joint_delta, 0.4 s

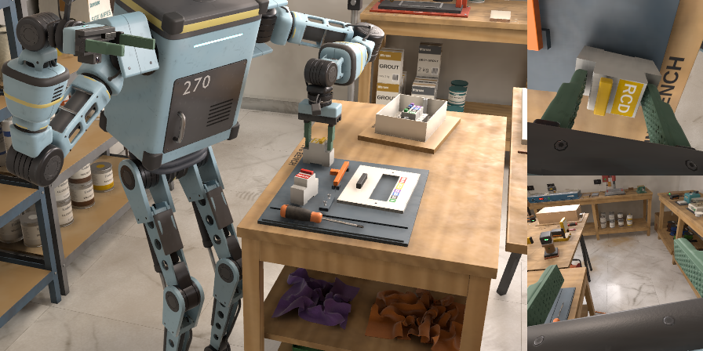R joints 34 54 52 129 -88 79 -6, 372 -436 1333, 91 40 -7, 41 -90 15, 110. L joints 86 56 -86 138 -109 89 10, 311 210 916, 1 0 -100, -95 -32 0, 55. Torso joints 472. Base. Camera 1457 -1217 1678, -62 65 -43, 73 69 -1

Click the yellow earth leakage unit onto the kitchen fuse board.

L506501506503511505501480 B500500500
